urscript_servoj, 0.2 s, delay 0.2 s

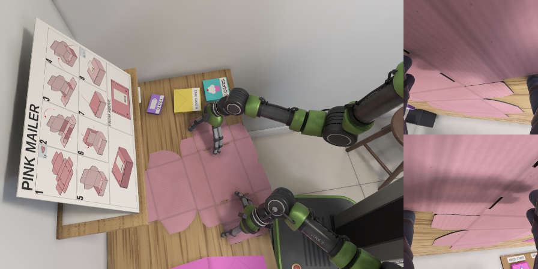R joints 20 5 85 12 -47 -146, 594 -307 842, 31 46 -83, -72 69 11, 126, tips 0 -76 146, 12 74 147, -12 74 147. L joints -40 -3 95 -43 -78 -54, 487 -15 842, 47 -30 -83, 38 92 -11, 126, tips 0 76 145, 12 -74 147, -12 -74 147. Torso joints 698. Base. Camera 534 203 1966, 6 -43 -90, -100 -2 -5
servoj([0.3426, 0.0959, 1.4842, 0.2073, -0.8165, -2.5553]) # right
rq_move(0) # right
set_thumb([0.000, -0.076, 0.146]) # right
set_index([0.012, 0.074, 0.147]) # right
set_middle([-0.012, 0.074, 0.147]) # right
servoj([-0.7058, -0.0560, 1.6543, -0.7534, -1.3607, -0.9442]) # left
rq_move(0) # left
set_thumb([0.000, 0.076, 0.145]) # left
set_index([0.012, -0.074, 0.147]) # left
set_middle([-0.012, -0.074, 0.147]) # left
set_torso([0.698])
set_base([0.000, 0.000, 0.0000])

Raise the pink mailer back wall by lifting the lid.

servoj([0.4187, 0.0002, 1.5989, 0.2448, -0.8572, -2.6102]) # right
set_thumb([0.000, -0.074, 0.146]) # right
servoj([-0.6924, -0.0402, 1.6407, -0.7380, -1.3385, -0.9762]) # left
set_thumb([0.000, 0.074, 0.146]) # left
set_base([0.000, 0.000, 0.0001])
